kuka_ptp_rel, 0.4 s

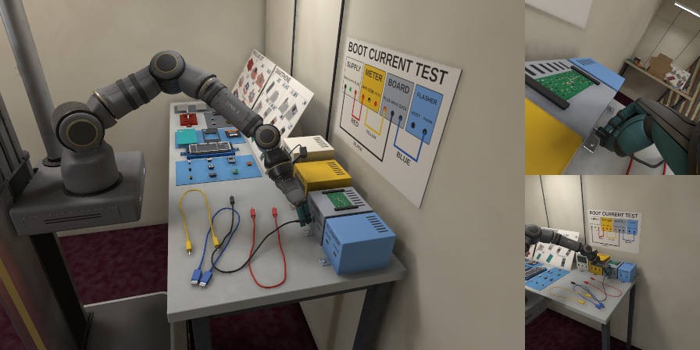R joints 158 -62 126 86 12 27 85, 576 -237 48, 30 -8 -95, -3 -100 7, 6, tips 13 30 104, 17 49 106, 3 48 105. Torso joints 519. Base. Camera 307 -847 541, 22 84 -49, 97 -24 2

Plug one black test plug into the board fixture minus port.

PTP_REL {A1 0.41, A2 -1.82, A3 -0.65, A4 -3.56, A5 0.27, A6 4.31, A7 1.63}
GRIP(0.0)
SET_thumb({thumb_x 0.0, thumb_y 1.3, thumb_z -0.1})
SET_index({index_x -0.5, index_y -1.1, index_z 0.0})
SET_middle({middle_x 0.6, middle_y -1.0, middle_z 0.0})
